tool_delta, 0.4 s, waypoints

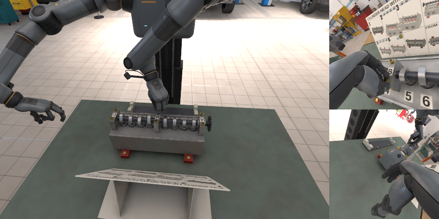R -503 519 488, 0 100 -1, 97 0 25, 72, tips 17 2 124, 28 91 125, 6 91 125, -13 40 67. L -39 510 530, 1 100 0, -57 1 82, 1, tips 16 -36 122, 25 -62 125, 6 -47 119, -13 -40 58. Base. Camera 704, -1 69 72, 100 2 0

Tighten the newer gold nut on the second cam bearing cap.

R499499501500500500499t500500500i500500500m500500500r500500500 L501499501500500497515t500507500i500495500m500485504r500500503 B500500500
